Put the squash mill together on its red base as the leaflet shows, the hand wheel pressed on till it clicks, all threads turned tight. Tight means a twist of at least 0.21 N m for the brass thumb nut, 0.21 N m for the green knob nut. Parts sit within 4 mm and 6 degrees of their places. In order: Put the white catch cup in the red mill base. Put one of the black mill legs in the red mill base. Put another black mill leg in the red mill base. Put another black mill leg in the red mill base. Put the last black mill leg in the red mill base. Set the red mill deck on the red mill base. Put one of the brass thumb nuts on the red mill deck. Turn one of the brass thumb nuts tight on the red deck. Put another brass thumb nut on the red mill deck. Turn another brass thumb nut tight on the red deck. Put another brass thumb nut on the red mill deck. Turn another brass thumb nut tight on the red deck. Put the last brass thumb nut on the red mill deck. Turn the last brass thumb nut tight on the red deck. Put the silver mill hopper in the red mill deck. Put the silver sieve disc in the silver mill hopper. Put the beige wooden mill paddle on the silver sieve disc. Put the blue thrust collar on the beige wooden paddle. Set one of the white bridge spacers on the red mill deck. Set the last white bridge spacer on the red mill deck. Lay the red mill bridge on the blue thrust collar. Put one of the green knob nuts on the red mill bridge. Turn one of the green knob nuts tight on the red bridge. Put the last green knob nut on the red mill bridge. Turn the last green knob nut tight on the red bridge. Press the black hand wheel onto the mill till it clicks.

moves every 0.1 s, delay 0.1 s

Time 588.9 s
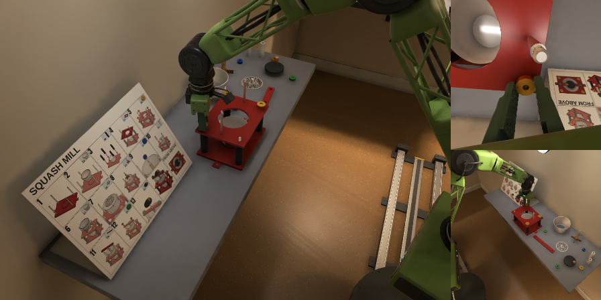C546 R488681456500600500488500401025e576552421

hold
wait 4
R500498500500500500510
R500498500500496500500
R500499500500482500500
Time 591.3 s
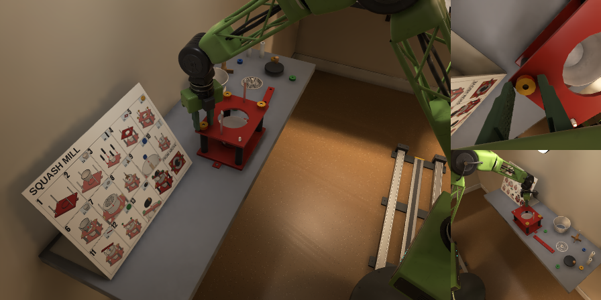C546 R488681456500600500575500566035e576552421

R500500500500460500500
R500500500500460500500
R500499500500460500500
R500499500500460500500
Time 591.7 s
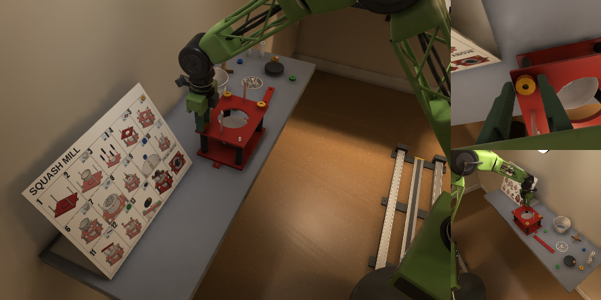C546 R488681456500600500523500597035e576552421

R500500500500459500500
R500501500500459500500
R500500500500460500500
R500500500500460500500
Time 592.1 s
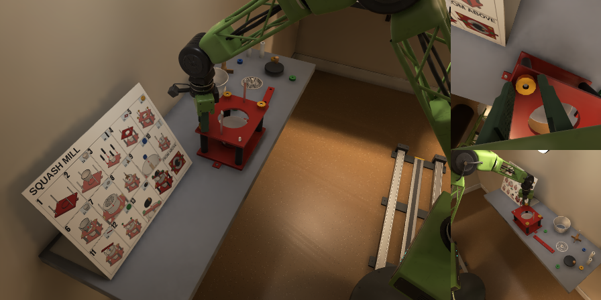C546 R488681456500600500462500593035e576552421

R500500500500460500500
R500500500500460500500
R500500500500460500500
R500500500500459500500
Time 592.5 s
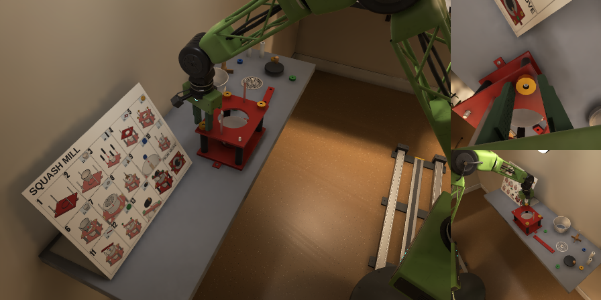C546 R488681456500600500416500554035e576552421

R500500500500459500500
R500500500500460500500
R500500500500460500500
R500500500500460500500
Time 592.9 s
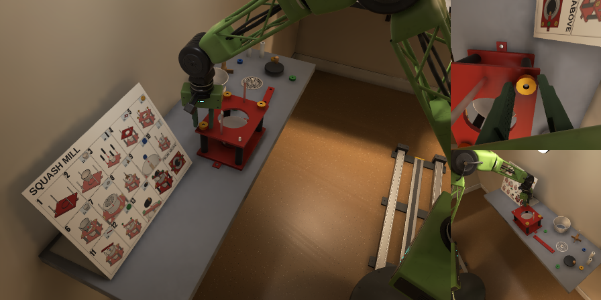C546 R488681456500600500400500495035e576552421

R500500500500460500500
R500500500500460500500
R500500500500467500500
hold
